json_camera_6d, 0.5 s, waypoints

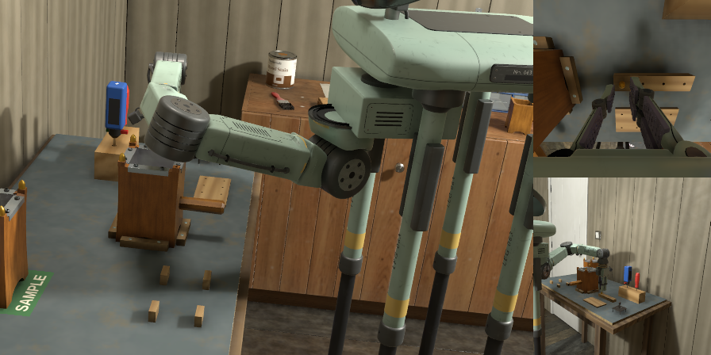R -232 -11 1841, -10 91 39, 4 -39 92, 24. Base. Camera 816, 10 -91 -39
{"arm": {"position": [-0.232, -0.011, 1.841], "rotation": [-0.994, -0.110, 0.001, 0.044, -0.391, 0.919], "gripper": 0.024}, "base": [0.000, 0.000, 0.000]}

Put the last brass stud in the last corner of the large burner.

{"arm": {"position": [-0.235, 0.012, 1.850], "rotation": [-0.994, -0.110, 0.001, 0.044, -0.391, 0.919], "gripper": 0.024}, "base": [0.000, 0.000, 0.000]}
